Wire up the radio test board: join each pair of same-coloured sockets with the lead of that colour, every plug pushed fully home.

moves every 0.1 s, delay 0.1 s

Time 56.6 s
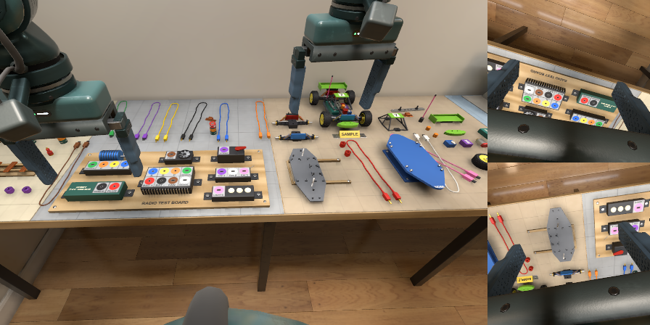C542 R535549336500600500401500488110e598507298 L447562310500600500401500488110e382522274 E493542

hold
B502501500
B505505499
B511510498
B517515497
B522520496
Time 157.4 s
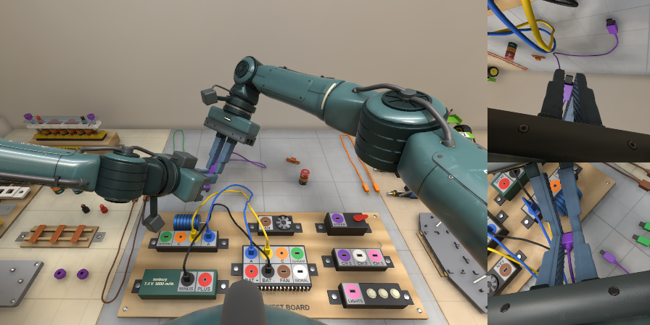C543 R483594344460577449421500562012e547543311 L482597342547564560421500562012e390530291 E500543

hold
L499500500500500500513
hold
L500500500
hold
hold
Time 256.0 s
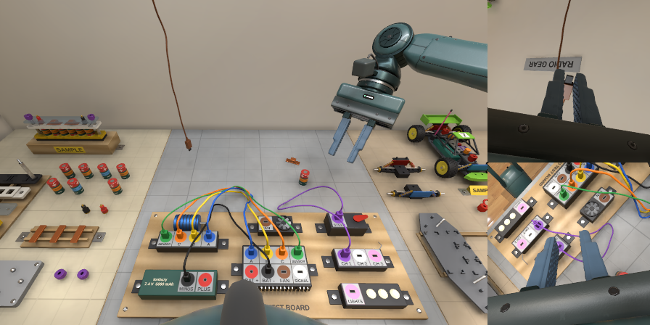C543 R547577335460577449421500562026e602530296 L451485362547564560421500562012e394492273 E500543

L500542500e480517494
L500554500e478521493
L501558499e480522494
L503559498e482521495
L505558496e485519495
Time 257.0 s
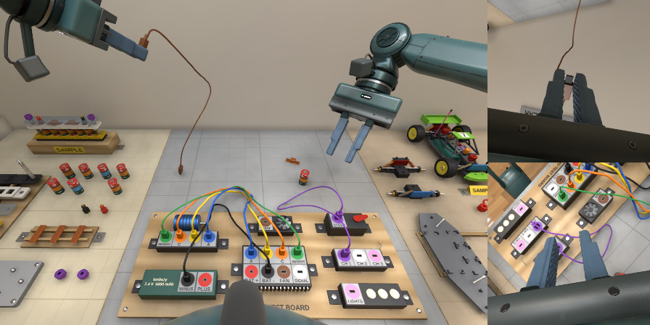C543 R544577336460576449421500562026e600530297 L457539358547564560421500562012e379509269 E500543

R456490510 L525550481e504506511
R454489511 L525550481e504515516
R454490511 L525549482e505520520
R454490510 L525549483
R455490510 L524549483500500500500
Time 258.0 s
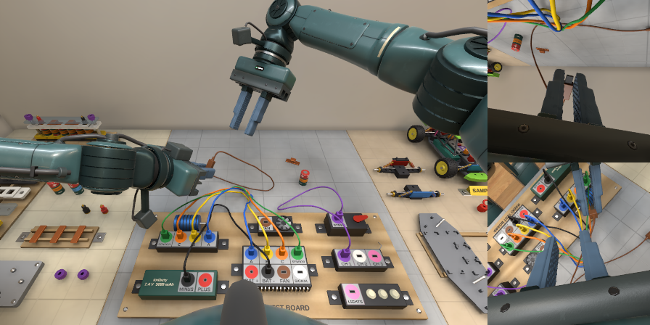C543 R496569345460576449421500562026e559529311 L482591339547564560421500562012e387531288 E500543

R480529487
R487526488 L500500500
R492519491
R497510496
hold
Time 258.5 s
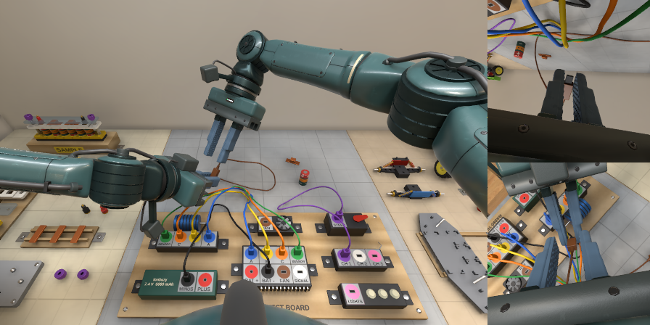C543 R485582340460576449421500562026e555534311 L484594337548564560421500562012e388534290 E500543

hold
hold
hold
hold
hold
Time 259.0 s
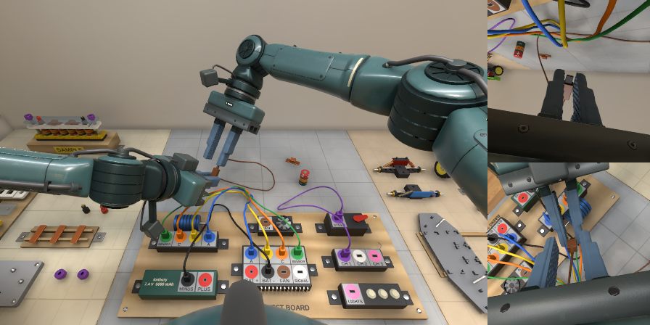C543 R485583339460576449421500562026e556535311 L484594337548564560421500562012e388534290 E500543

hold
hold
hold
hold
hold
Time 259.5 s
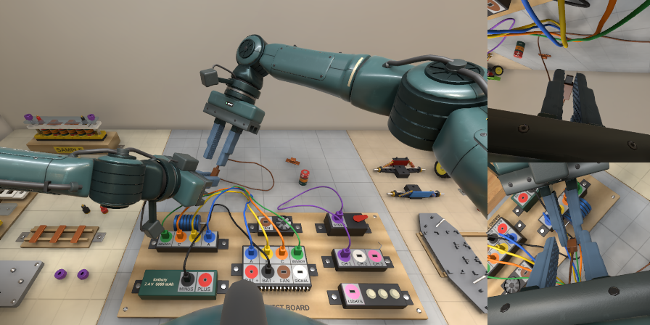C543 R485583339460576449421500562026e556535311 L484594337548564560421500562012e388534290 E500543

hold
hold
hold
hold
R501510501
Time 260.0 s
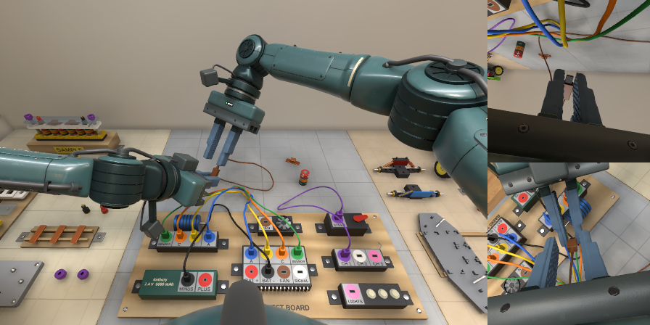C543 R485583339460576449421500562026e556535311 L484594337548564560421500562012e388534290 E500543

R502520502
R501521500
R499515498
R498508498
R499504499
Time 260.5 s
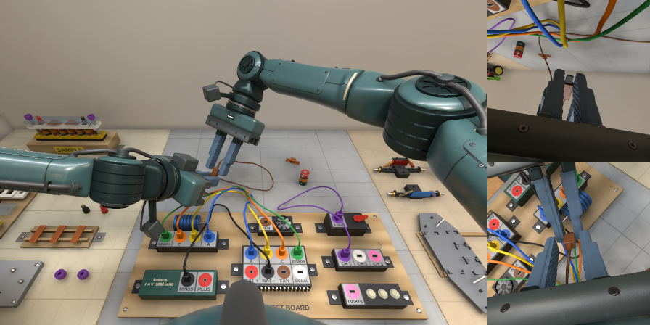C543 R485590340460576449421500562026e555539311 L484594337548564560421500562012e388534289 E500543

hold
hold
R500500500500500500474
hold
hold
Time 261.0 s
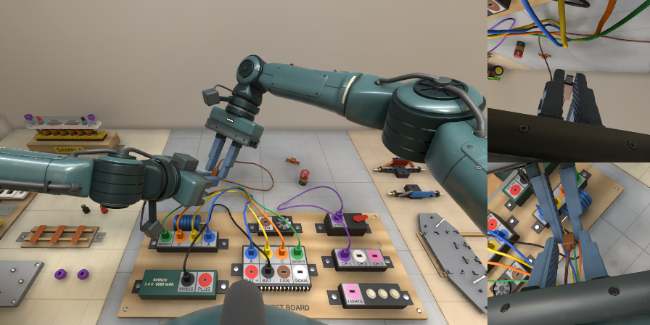C543 R485591339460576449421500562021e555540311 L484594337548564560421500562012e388534290 E500543

hold
hold
hold
hold
hold
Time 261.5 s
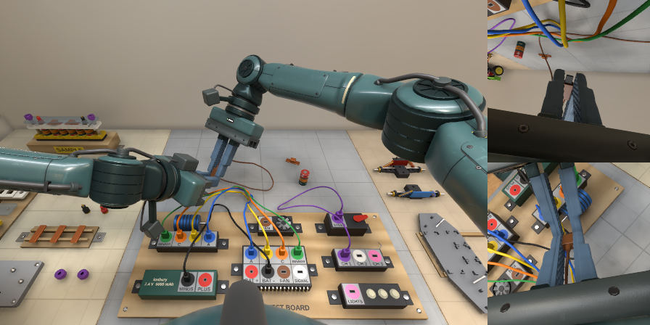C543 R485591339460576449421500562012e555540311 L484594337548564560422500562012e388534290 E500543

L500500500500500500513
hold
hold
hold
hold
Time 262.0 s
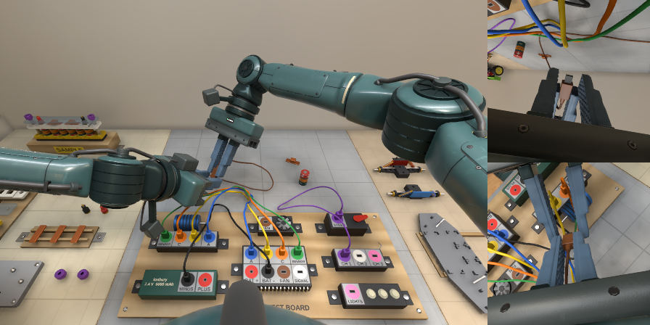C543 R485591339460576449421500562012e555540311 L484594337548564560422500562025e388534290 E500543

hold
L492497496499503502500
L485495493498506505500e491479488
L484497500497510508500
L487501510496513511500e505471498
R500500500 L489502517496513512500e510476503
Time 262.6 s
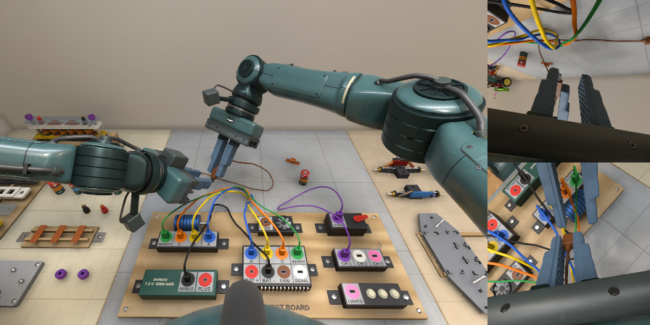C543 R485591339460576449421500562012e555540312 L478593337548571552429495571025e386526286 E500543

R501499501501500500500 L490502519496513512496e511484506
R508496507503498499500 L490502519496514512500e510495508
R516494512505495498500 L490503519495514511500e510499509
R520497511508492497500 L490504519495514511500e512500511
R520500507510490496500 L490503518496515512500
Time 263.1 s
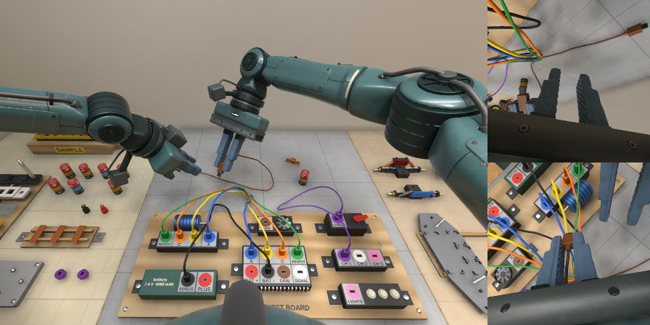C543 R489590342464580452418498558012e556538311 L472595348542584534451489587021e391519289 E500543

R519502503512488496500 L490503518496515512500
R517503502512488496500e512484498 L490503518496514512500
R515503502512489496500e510485499 L490503519496514512500
R511503502512489496500 L489502519496514511500
R506504502512488496500 L488503519495514511500
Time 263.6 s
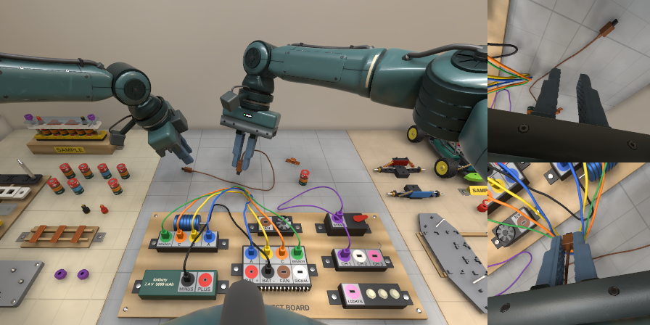C543 R499591344480592465408494538012e561531311 L467596358529594517480489597021e399521297 E500543

R501504501512489495500 L489504519496514512500
R497503501512489495500 L489507519496514512500
R493503502512489496500 L489510518496513512500
R486503502512488496500 L490518516496513511500
R482503502512488496500 L491525513497513510500
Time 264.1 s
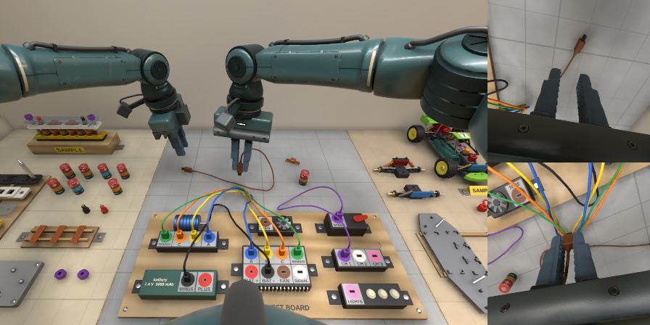C543 R497593345494599485401496516012e561526310 L461600368510599503508496600021e413526305 E500543

R482503501511490496500 L493527508498509508500
R483503501509492497500e484493498 L496523503499505505500e514510505
R490501501505495499500 L499513501500503503500
R496500500 L500503501500501501500
R500500500
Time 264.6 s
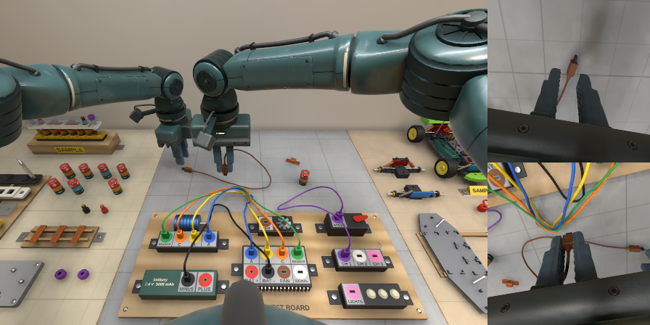C543 R489594346500600500400500500012e553523310 L459611371500600500521501598021e423533309 E500543

hold
L499502500
L497509502500502500500
L496517504500504500500
L496521504500504500500
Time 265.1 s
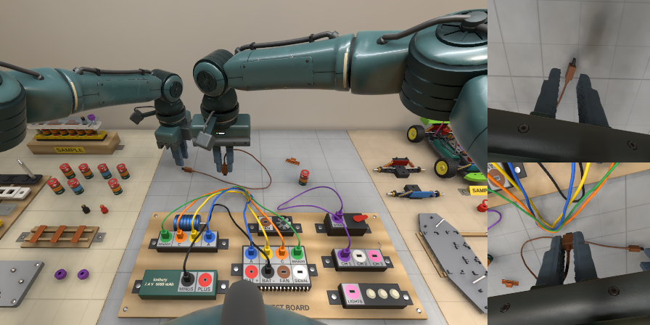C543 R489594346500600500400500500012e553523310 L458613372500600499523501597021e423534309 E500543

L497520503501503500500
L498516502501502500500
L499511501
L500507500
hold
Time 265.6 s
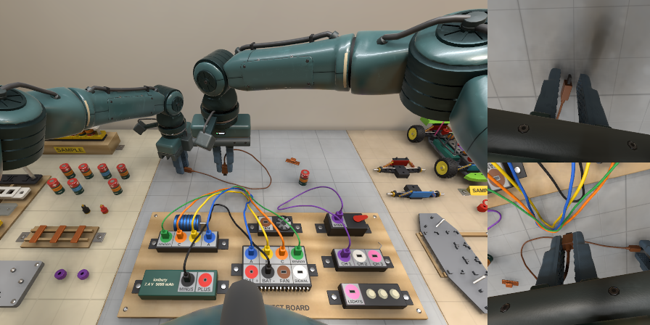C543 R489594346500600500400500500012e553523310 L457622373500600500527500596021e425541310 E500543

L500501500
hold
L500500500500500500479
hold
hold
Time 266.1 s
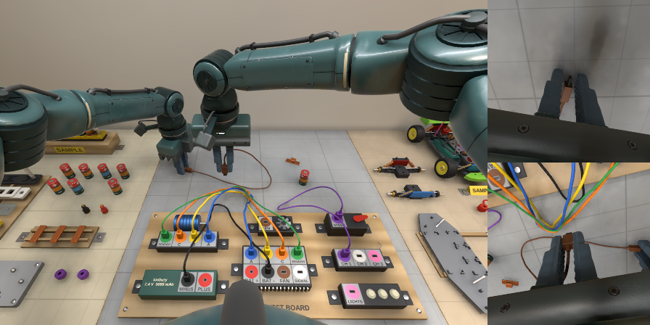C543 R489594346500600500400500500012e553523310 L457623373500600500527500596011e425542310 E500543

hold
hold
hold
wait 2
R511498491 L501485500500499499500
R522497481 L502469499500498498500
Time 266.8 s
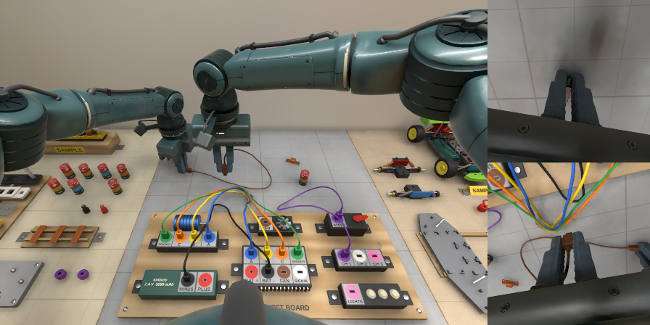C543 R489594346500600500400500500012e553523310 L457623373500600500527500596008e425542310 E500543

R530495472 L504461495502494495500e481472494
R534496467 L506462490503489491500e473470490
R534498464 L508471487503487489500
R532503464500500499500e534489489 L509482484503486488500
R523517475e520498494 L510489483503485488500
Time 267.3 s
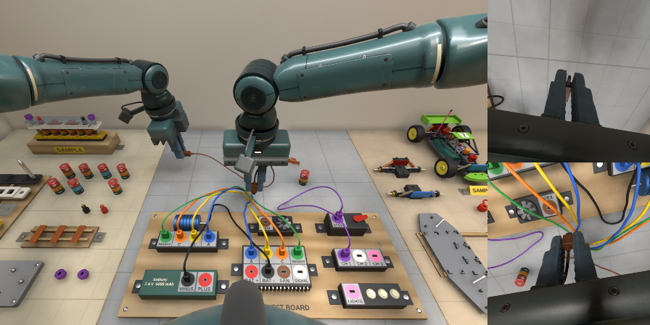C543 R507593328499600500400499500012e573517306 L460604369514599506509493599008e414529306 E500543

R513530488e508510501 L510491483504486489500
R506530500e501514504 L510494483504486489500
R502521507 L510495483503486488500
R499510506 L509495483503486488500
R499503503 L509495483504486489500
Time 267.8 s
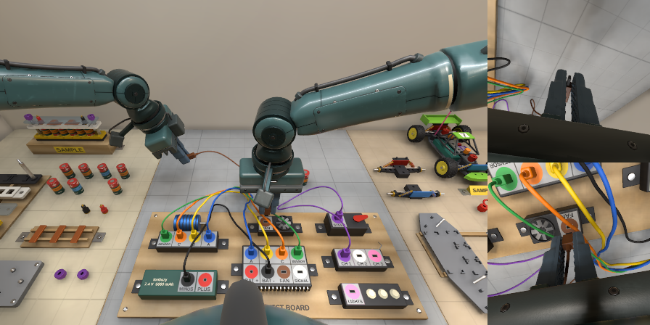C543 R512605325500600500400500500012e578520306 L465600359532593519479487597008e399524297 E500543

R500500501 L509496482504485489500
L509497482503486488500
L509496483503486488500e483504486
L508496483504486489500e486506488
L508496482504486489500e486508488
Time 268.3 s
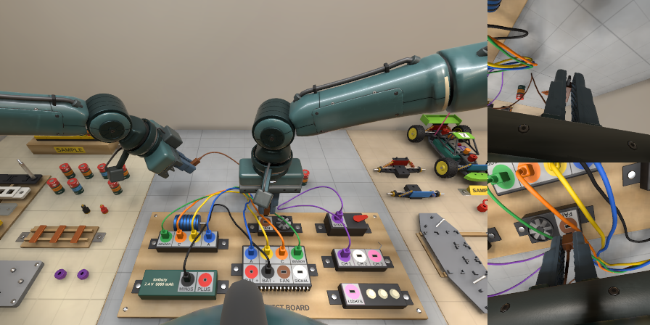C543 R512605325500600500400500500012e578521306 L470597349543583536451488586008e390523289 E500543

L509496482503485488500e485513488
L508496483503485488500
L507497483504486489500
L506496484504486489500
L506496486503487490500
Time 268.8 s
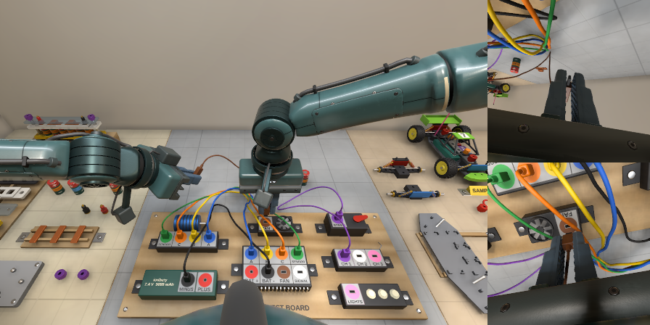C543 R512605325500600500400500501012e578521306 L474596340548571552430495571008e382532283 E500543

L503497492502492494500
hold
hold
hold
hold
R500506500
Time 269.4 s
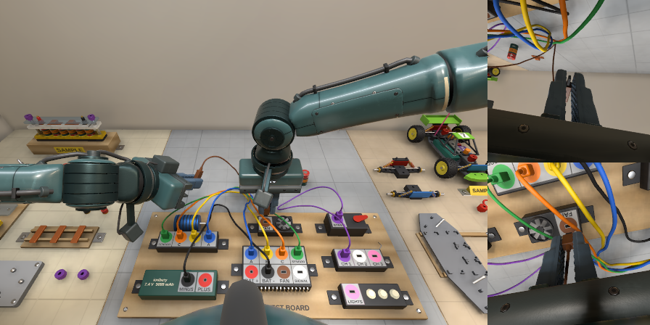C543 R512605325500600500400500501012e577521306 L476595336547565560421500562008e380539281 E500543

R500512499
R500514499
R500513500
R500511500
R500508500
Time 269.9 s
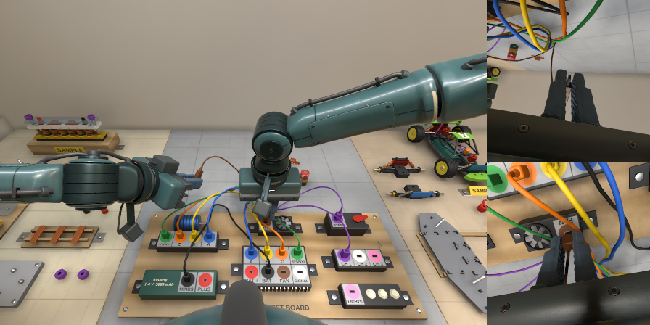C543 R512611325500600500400500501012e577524307 L476595336547565560421500562008e380539281 E500543

R500505500
hold
hold
R500506500
R500509500
R500511500
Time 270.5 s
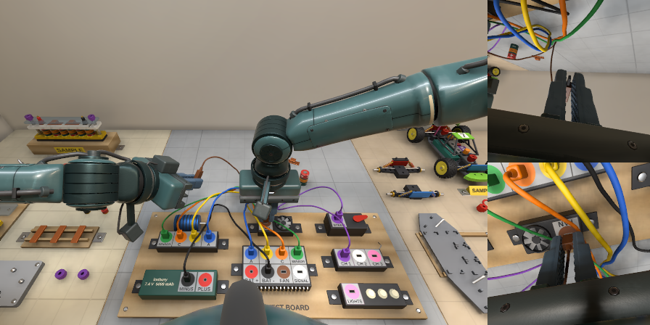C543 R512613325500600500400500501012e576525308 L476595336547565560422500562008e380539281 E500543

R500511500
R500509500
R500508500
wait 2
R500503500
R500499500
R500498500
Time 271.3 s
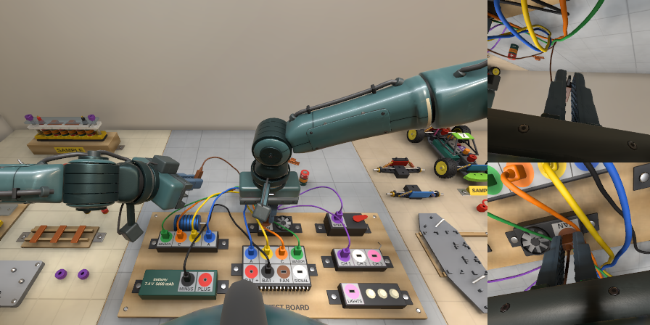C543 R512614325500600500400500501012e576526308 L476595336547565560422500562008e380539281 E500543

hold
hold
hold
R500500500
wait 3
R500500500500500500510
R500500500500500500508
hold
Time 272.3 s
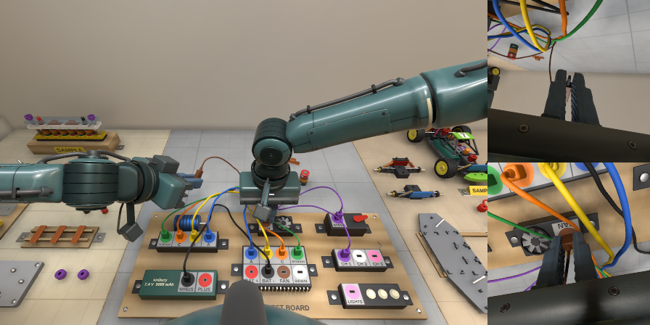C543 R512614325500600500400500501013e577526308 L476595336547565560421500562008e380539281 E500543

hold
R500494500 L504500500
R500480500499500500500 L513500500
R499466500498502501500 L522500500
R498458501494505502500 L527500500
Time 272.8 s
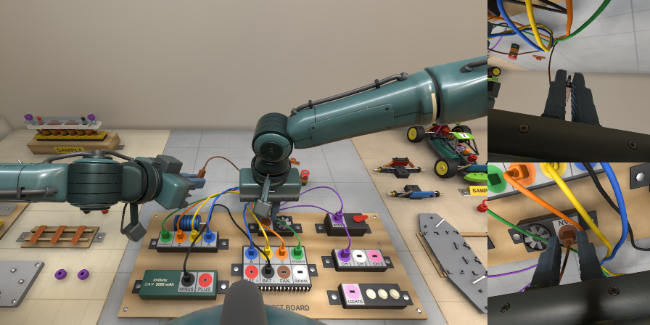C543 R512610325500600500400500500020e577524307 L478595336547565560422500562008e382539283 E500543

R495458504491508503500 L527500500
R492467508489511504500e498494499 L521500500
R490476511487512504506e493500502 L514500501
R488481513487512504500e490505504
R488483514487513505500e489507505
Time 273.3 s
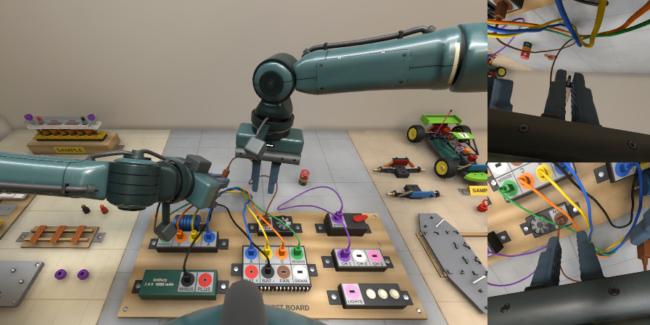C543 R509590328493598483402496517020e578519306 L490594336547565560421500562008e391541293 E500543

R488483514487513505500
R488483514487512505500
R488484515487512504500
R487484515487512504500 L500500500
R486486514487512504500
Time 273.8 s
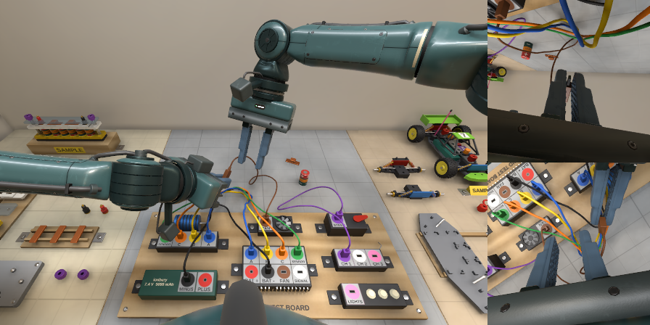C543 R502580336478590463409495541026e571524309 L491595336547565560421500562008e391541293 E500543

R485491510488512504500
R483502504489512504500
R483511498491510504500
R486516493494505502500
R491515492498502501500
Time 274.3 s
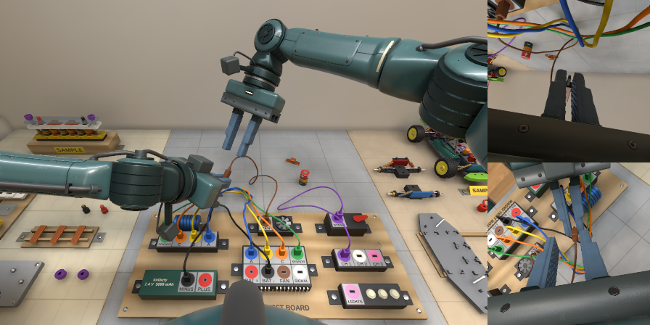C543 R495578341463579451420499559026e563531311 L491594336547565560422500562008e392541293 E500543

R496509495
hold
hold
hold
R501510501e499501500
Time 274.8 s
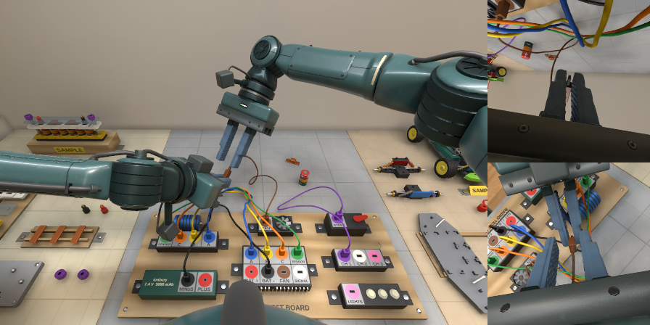C543 R491583338460577450421500562026e563534311 L491594336547565560422500562008e392541293 E500543

R502519502
R500519500
R498515498
R498508498
R499503499
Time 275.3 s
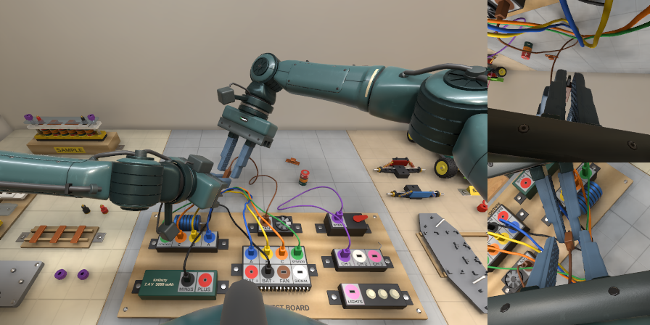C543 R491590338460577450421500562026e563537311 L491595336547565560422500562008e392541293 E500543

hold
hold
R500500500500500500474
hold
hold
hold
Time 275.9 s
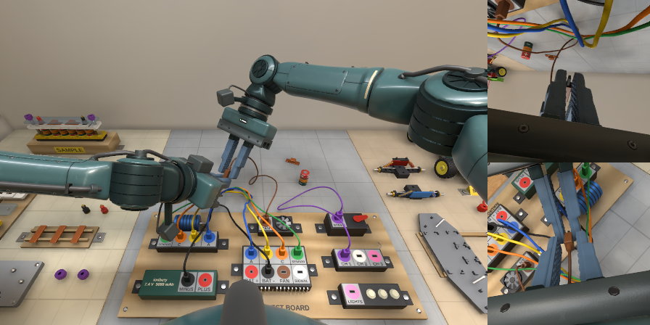C543 R491591338460577450421500562019e563537311 L491595336547565560422500562008e392541293 E500543

hold
hold
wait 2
L500500500500500500513
hold
hold
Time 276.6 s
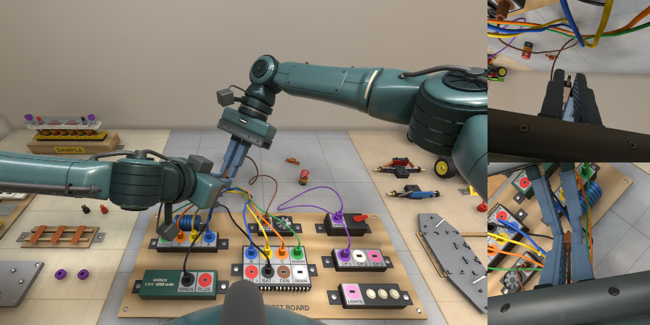C543 R491591338460577450421500562008e563537311 L491595336547565560422500562017e392541293 E500543

hold
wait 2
R509496501502492499500 L490498492497498500500
R518493499505483499500 L480495486494495501500e486489489
R520494490509474499500 L476496487491493502500
R520498480511467499500 L476500491487491503500
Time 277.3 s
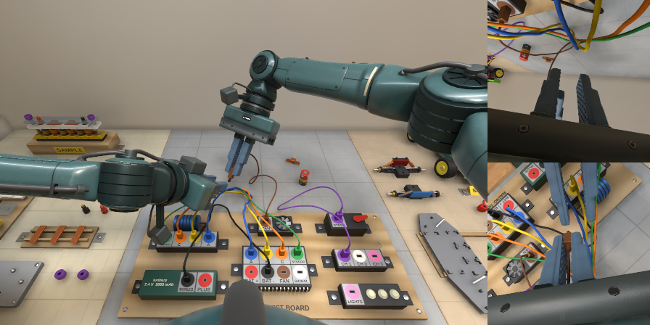C543 R495590338467579448414498552008e562536311 L486594333545568558419502559021e388539290 E500543

R519500476511464499500e506483498 L475501494485490503500
R518501475512464499500 L476501495486490503500
R517502475512464499500 L477502495486490503500
R516502476511464500500 L477502496485489503500
R514502477511464501500e511486496 L478502496485489503500e497490495
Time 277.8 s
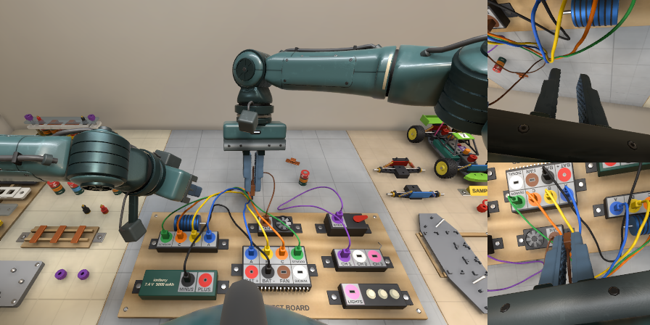C543 R505590325501590457401495486008e567528310 L473594329531583546410511542021e384533285 E500543

R514502478511464503500e513486495 L478502496485490503500e497491495
R512503479509464505500e515490495 L478501496486490503500e497494495
R510503480508464506500 L478501495486490503500
R510503477507464508500 L478502496485490503500
R510503473506464509500 L478502496485490503500
